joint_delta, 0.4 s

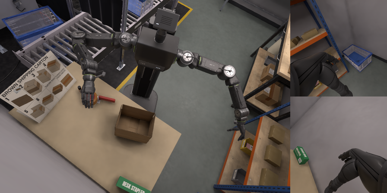R joints 62 78 -49 122 56 -40 37, 552 -270 1144, 55 18 -82, 78 26 57, 81, tips 13 -11 103, 18 87 105, 4 90 105, -11 90 102, -23 86 86. L joints 63 93 -86 64 94 -30 40, 411 736 923, 27 -15 -95, -51 -86 -1, 81, tips 12 11 103, 18 -86 105, 3 -90 105, -11 -90 102, -24 -88 86. Torso joints 722. Base. Camera 899 -38 1972, -50 5 -87, -21 96 18

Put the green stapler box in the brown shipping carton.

R500500500501500500501499i500501500m500500500r500501499l500500500 L500501500501501500499500t500500499i500497499m500500500l500501500 B495512462
